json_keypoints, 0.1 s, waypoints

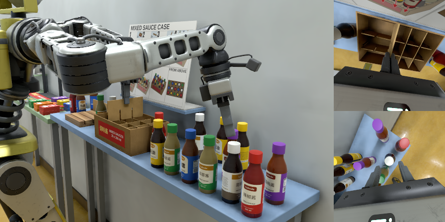R 336 -578 187, 18 -19 -97, -71 -70 0, 50. L 388 -25 158, 0 0 -100, -1 -100 0, 2. Base. Camera -213 -1031 390, 61 76 -23, 78 -62 0
{"right": {"points": [314.3, -555.5, 303.0, 360.7, -553.5, 187.0, 311.1, -602.4, 187.2]}, "left": {"points": [388.4, -25.4, 278.1, 388.0, -35.7, 158.0, 388.2, -14.0, 158.1]}, "base": [0.0, 0.0, 0.000]}

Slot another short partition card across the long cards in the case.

{"right": {"points": [314.4, -556.8, 303.0, 360.6, -553.5, 186.9, 311.4, -602.9, 186.9]}, "left": {"points": [388.3, -25.4, 249.8, 388.1, -34.9, 129.8, 388.2, -14.9, 129.9]}, "base": [-0.1, 0.0, 0.000]}
